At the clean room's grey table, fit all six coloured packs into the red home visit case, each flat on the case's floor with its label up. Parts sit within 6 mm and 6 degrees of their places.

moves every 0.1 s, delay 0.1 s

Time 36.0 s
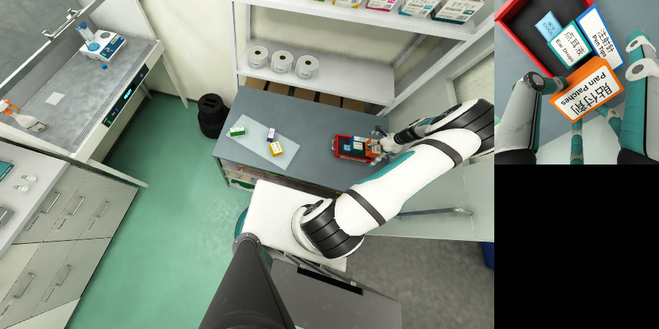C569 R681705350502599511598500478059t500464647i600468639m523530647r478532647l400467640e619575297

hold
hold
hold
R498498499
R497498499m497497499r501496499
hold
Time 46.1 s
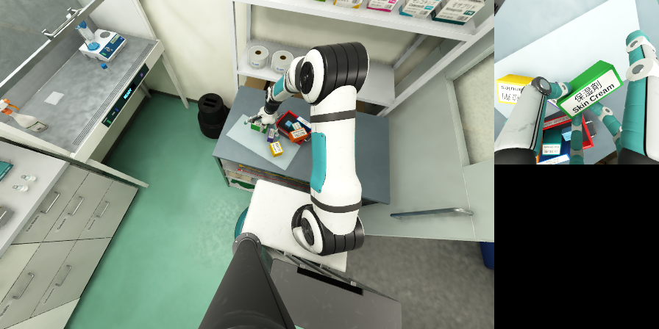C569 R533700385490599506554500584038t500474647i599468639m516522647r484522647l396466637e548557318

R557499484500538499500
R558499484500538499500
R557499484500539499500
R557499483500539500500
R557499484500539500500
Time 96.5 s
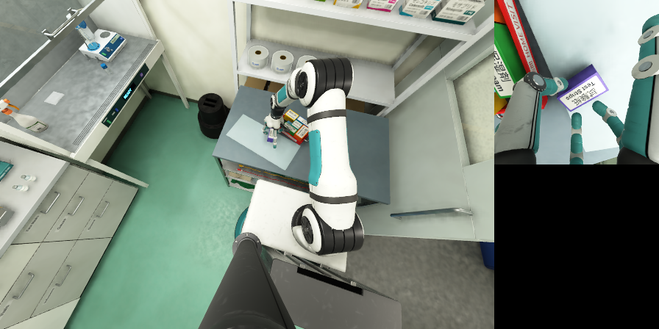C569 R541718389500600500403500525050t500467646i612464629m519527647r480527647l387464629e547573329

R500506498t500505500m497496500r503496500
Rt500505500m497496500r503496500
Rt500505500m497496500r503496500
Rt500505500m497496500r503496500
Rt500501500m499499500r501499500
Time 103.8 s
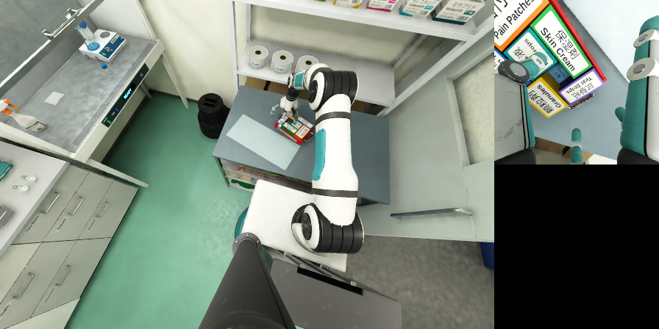C569 R561711413499600499426500568145t500419647i611464631m547565647r453565647l387463629e559584333

Rt500493501m506508500r495508500
Rt500495500
hold
hold
R502499499
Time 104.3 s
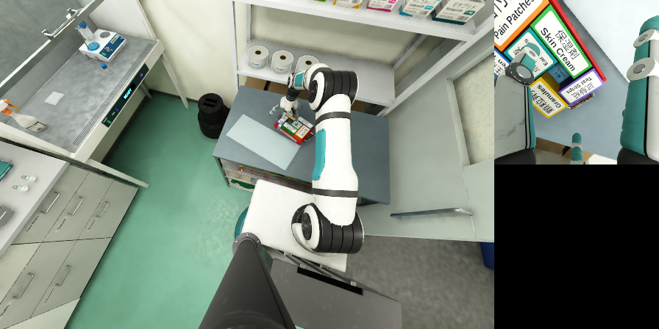C569 R561711413499600499426500568158t500410647i611464631m553573647r447573647l387463629e559584333

R504499499499500499500
R505499499498500497500
R504498500497500496500
R503498500497500496500
R503499500497500496500
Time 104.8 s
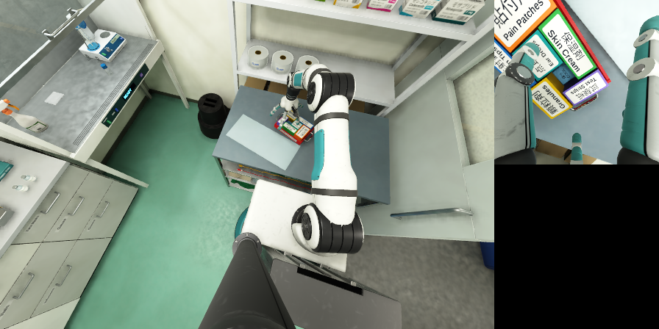C569 R563710413504600495427506568158t500410647i611464631m553573647r447573647l387463629e558587334

R504499499497500496500
R504500499497500496500
R503500499497500495500
R503499499496500495500
R503500499496500496500
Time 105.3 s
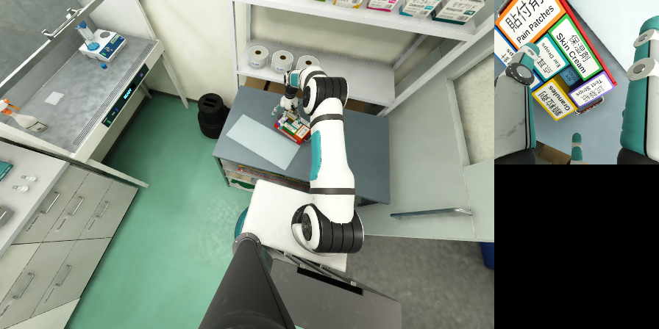C569 R565711413512598488428517567158t500410647i611464631m553573647r447573647l387463629e556592336

R504500500497500496500
R503501499497500496500
R503501499497500496500
R502502499497500496500
R502502499497500496500
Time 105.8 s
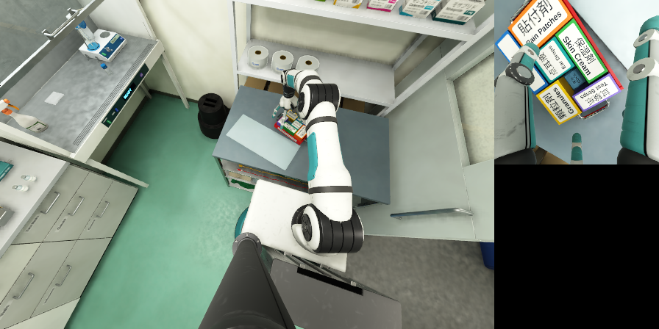C569 R567712413520596482429527565158t500410647i611464631m553573647r447573647l387463629e555599337

R501503499498500497500
R501502499499499498500
hold
R501499499500500500500
hold
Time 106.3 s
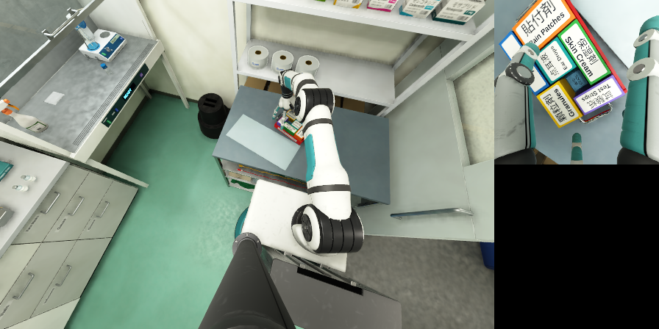C569 R567713413523595479430531564158t500410647i611464631m553573647r447573647l387463629e554602337

hold
R502504497498500498500
R503509496497500497500
R504511494497500497500
R506508494498500497500
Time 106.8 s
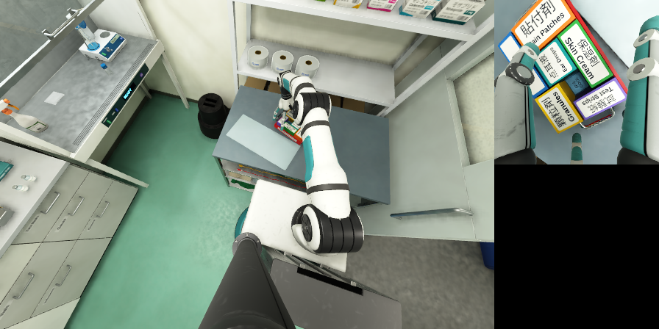C569 R568716412526593476431536563158t500410647i611464631m553573647r447573647l387463629e554608338

R507506493499500498500
R506503493
R507500493500499500500
R508498493
R510498490499498499500m500499500
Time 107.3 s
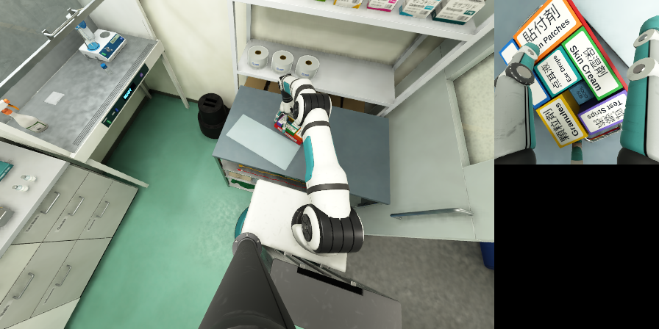C569 R572718409528593475431537562158t500410647i611464631m553576646r447575646l387463629e555606338

R514498486498496498500
R519497483498495498500m499495501r500496501
R523497480498495498500i502499498m499494502
R527497478498494497500m499493502r499496501
R529497477498493497500m499493502r499496501
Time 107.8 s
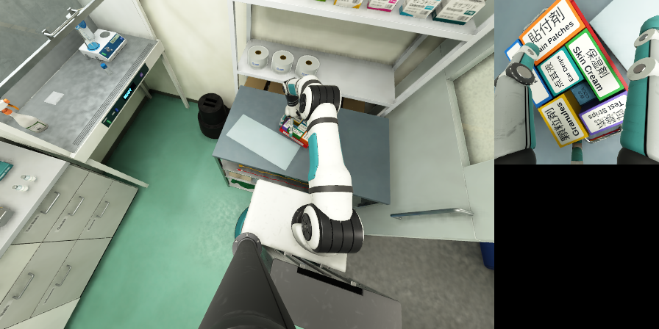C569 R582718401534591475427542554158t500410647i612463630m553576645r447574646l387463629e558597336

R530496477498493497500m499492502
R531496477498494497500m499493502
R530497478498494497500
R531497479498493497500m499494502
R531496480498493497500
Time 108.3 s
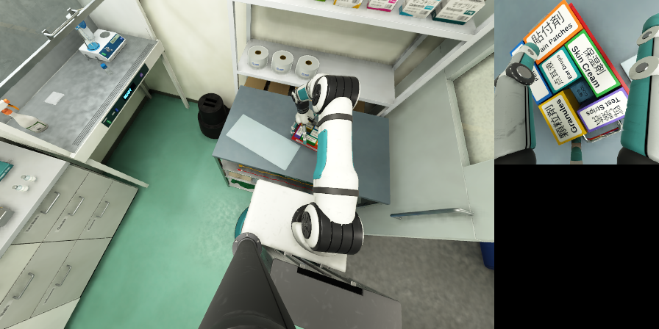C569 R598717389542588477424548543158t500410647i613463629m553573646r447572647l387463629e565587334

R532496480498494497500
R531497481498494496500r501498501
R532497482498494496500
R532497483499494497500m499495503
R533497483499494497500
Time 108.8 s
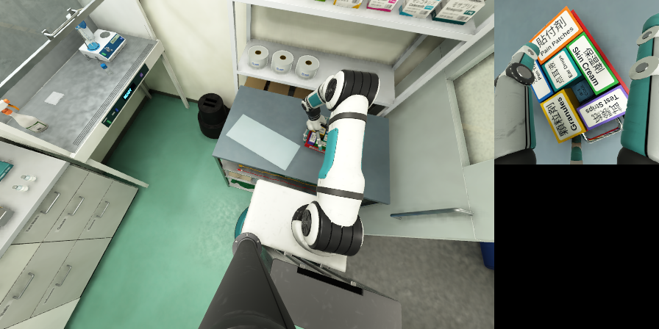C569 R616716380549584479422554533158t500410647i613463629m553572647r447573647l387463629e572582331

R533497483499494496500
R533497484499494496500
R534497485499494496500
R534498486499495496500m499495501
R533498487499495496500
